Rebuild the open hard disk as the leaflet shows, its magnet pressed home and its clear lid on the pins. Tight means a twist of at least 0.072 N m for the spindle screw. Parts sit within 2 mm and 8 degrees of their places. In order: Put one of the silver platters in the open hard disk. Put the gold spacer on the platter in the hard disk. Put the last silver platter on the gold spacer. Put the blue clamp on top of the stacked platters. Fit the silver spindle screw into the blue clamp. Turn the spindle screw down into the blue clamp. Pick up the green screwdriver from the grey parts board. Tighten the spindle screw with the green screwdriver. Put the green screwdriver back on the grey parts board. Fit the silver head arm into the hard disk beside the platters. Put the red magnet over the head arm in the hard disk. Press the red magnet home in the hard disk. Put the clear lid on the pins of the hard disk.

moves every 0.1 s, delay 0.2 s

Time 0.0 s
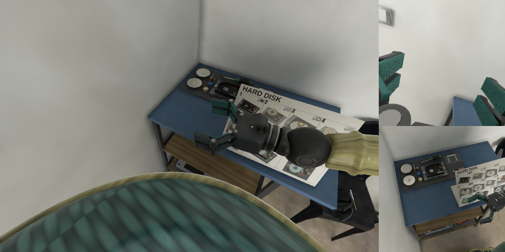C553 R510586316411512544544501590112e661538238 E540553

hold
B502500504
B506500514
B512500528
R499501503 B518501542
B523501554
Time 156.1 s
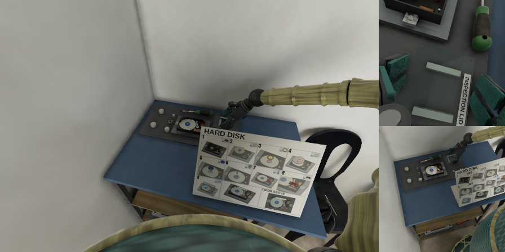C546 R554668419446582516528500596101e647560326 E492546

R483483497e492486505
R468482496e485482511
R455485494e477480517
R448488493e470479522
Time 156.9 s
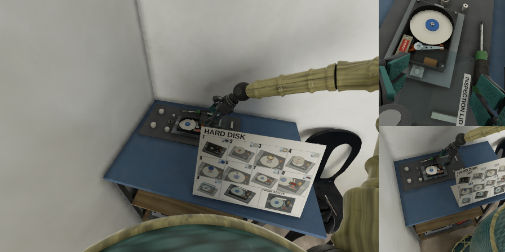C546 R526658416446583516528500596101e630545339 E492546

R454504494e460489521
R467508495e471495515
R481509497e482500510
R492506499e492502505
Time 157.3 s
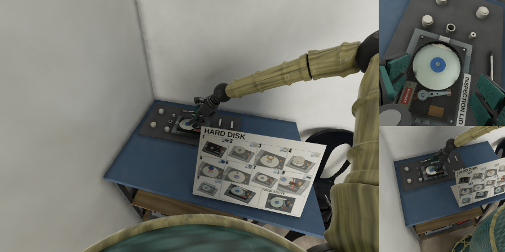C546 R505658414446583516528500596101e614540348 E492546

hold
hold
hold
R500501500
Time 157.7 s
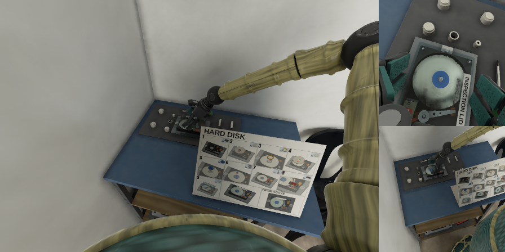C546 R502661414445582516528500596101e612540349 E492546

R500502501500500501500
R500502501
hold
R500501500
R500503500
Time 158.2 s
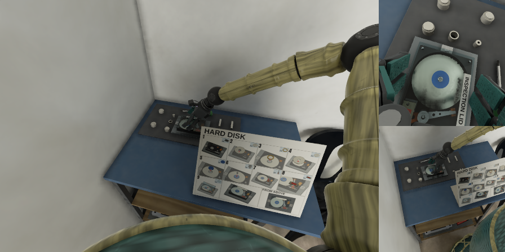C546 R502662414445582516528500596101e612542349 E492546

R500503500
hold
hold
hold
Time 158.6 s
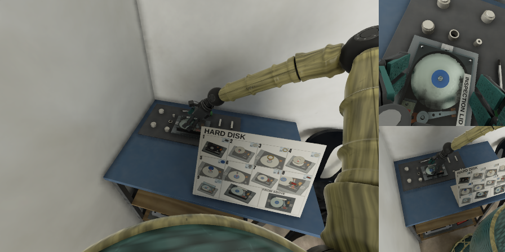C546 R502663414445582516528500596101e612543349 E492546

R499500499500500500510
hold
hold
R500499500
hold
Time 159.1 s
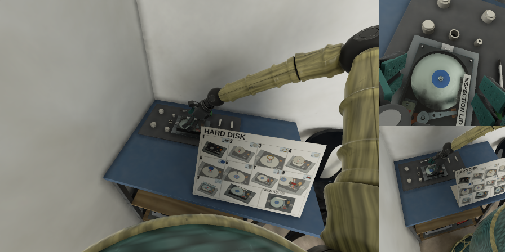C546 R502663414445582516528500596111e612543350 E492546

R500497500
R499495500
R499491500
R500489499
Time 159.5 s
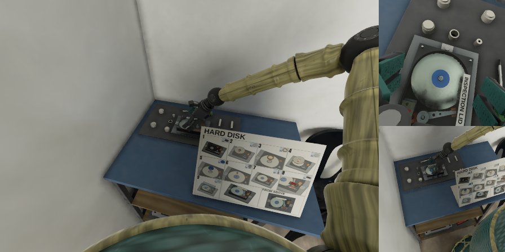C546 R502662414445582516528500596111e613542349 E492546

R500492499
R500497500
hold
hold
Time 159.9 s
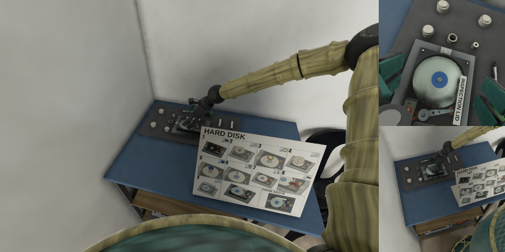C546 R502658414445582516528500596111e613541348 E492546

R503484489
R506468478
R508459473e512464478
R507461473
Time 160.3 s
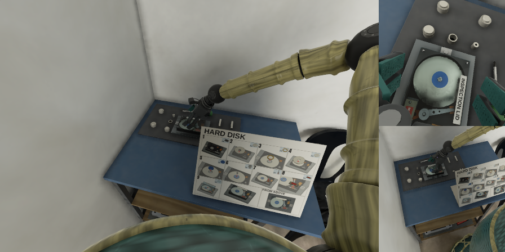C546 R503654411445582516529500596111e616535344 E492546

R506462475
R508463475
R508462474
R507464475e514476475
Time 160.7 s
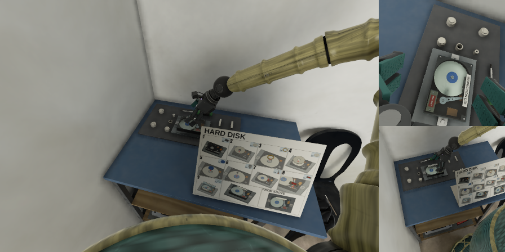C546 R506638400445582517529500596111e622522334 E492546

R503478484e508485485
R500491494
hold
hold
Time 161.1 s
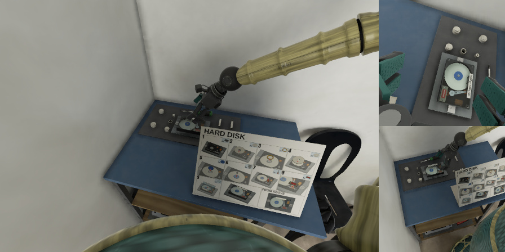C546 R508626392445582517529500596111e626515328 E492546

hold
hold
R499500500
hold
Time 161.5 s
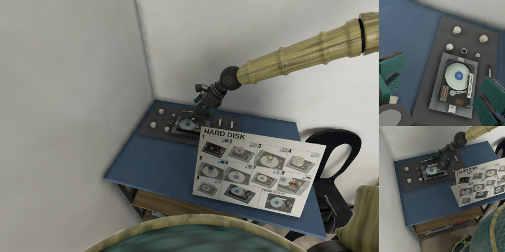C546 R508626392445582516528500596111e626516327 E492546

hold
hold
hold
hold
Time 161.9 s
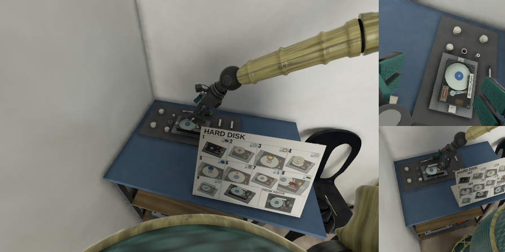C546 R508626392445582516528500596111e626516327 E492546

hold
hold
hold
hold
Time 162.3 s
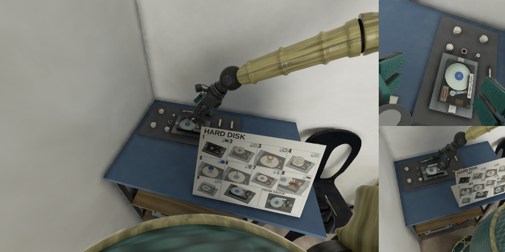C546 R508626392445582516528500596111e626516327 E492546

hold
hold
hold
hold
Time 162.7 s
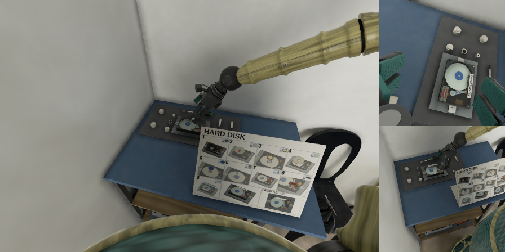C546 R508626392445582516528500596111e626516327 E492546

done
